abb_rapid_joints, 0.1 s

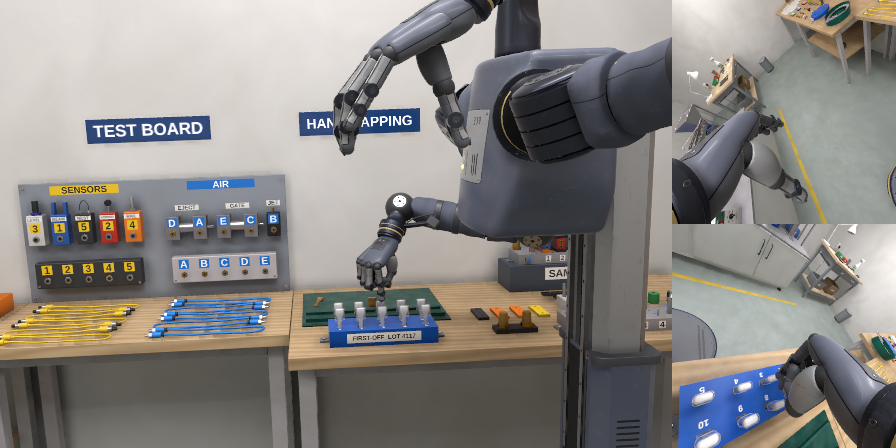R joints -39 19 42 126 73 -84 -66, 236 -365 103, 2 2 -100, 67 74 3, 0, tips 21 44 80, 18 48 125, 6 43 74, -10 40 66, -23 39 60. L joints 68 122 -30 139 112 -74 29, 292 365 485, 0 0 -100, -100 0 0, 96, tips 15 12 123, 21 -106 124, 4 -106 125, -13 -107 122, -28 -104 102. Torso joints 807. Base. Camera 390 985 505, -4 -99 -17, -100 5 -4
T_ROB_R: MoveAbsJ [-39.2,18.7,41.7,125.6,73.4,-84.4,-65.8], vmax, fine, tool0;
T_ROB_R: g_MoveTo 0.0;
T_ROB_R: Set_thumb [20.9,44.0,80.4];
T_ROB_R: Set_index [17.5,47.8,124.6];
T_ROB_R: Set_middle [6.0,43.5,74.3];
T_ROB_R: Set_ring [-10.2,40.5,66.4];
T_ROB_R: Set_little [-22.6,39.2,59.6];
T_ROB_L: MoveAbsJ [68.1,121.9,-29.7,139.0,112.3,-73.6,29.3], vmax, fine, tool0;
T_ROB_L: g_MoveTo 96.0;
T_ROB_L: Set_thumb [15.0,12.0,123.1];
T_ROB_L: Set_index [21.1,-105.7,124.2];
T_ROB_L: Set_middle [4.0,-106.2,125.3];
T_ROB_L: Set_ring [-12.6,-106.9,121.5];
T_ROB_L: Set_little [-28.2,-104.4,102.2];
Set_torso [807.3];
Set_base [0.0,0.0,0.0];

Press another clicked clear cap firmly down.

T_ROB_R: MoveAbsJ [-39.3,22.6,47.7,125.0,79.3,-87.5,-64.4], vmax, fine, tool0;
T_ROB_R: Set_thumb [20.8,44.1,80.5];
T_ROB_R: Set_index [16.8,48.2,124.8];
T_ROB_R: Set_middle [6.1,43.3,75.1];
T_ROB_R: Set_ring [-10.2,40.5,66.3];
T_ROB_R: Set_little [-22.5,38.9,60.3];
T_ROB_L: MoveAbsJ [68.0,121.8,-29.5,139.0,112.3,-73.6,29.4], vmax, fine, tool0;
